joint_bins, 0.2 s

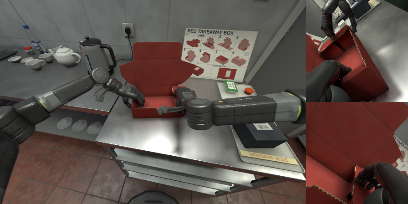R joints 104 40 -106 128 26 -81 99, 519 -110 879, 38 0 -93, 93 0 38, 65, tips 15 7 125, 20 87 125, 4 87 125, -12 87 122, -28 89 109. L joints 83 38 -77 81 114 -61 -56, 543 92 822, 1 -16 -99, -3 99 -16, 24, tips 16 -28 123, 21 -67 125, 4 -68 125, -13 -70 122, -28 -67 109. Torso joints 192. Base. Head 0 38. Camera 152 2 1276, 69 0 -73, 1 -100 0

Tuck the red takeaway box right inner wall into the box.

128 128 128 128 128 128 128 133 128 128 128 128 128 128 128 128 128 128 128 128 128 128 128 128 129 128 128 128 128 127 15 129 125 128 127 131 128 128 129 128 128 129 128 129 130 128 128 128 128 128 128 128
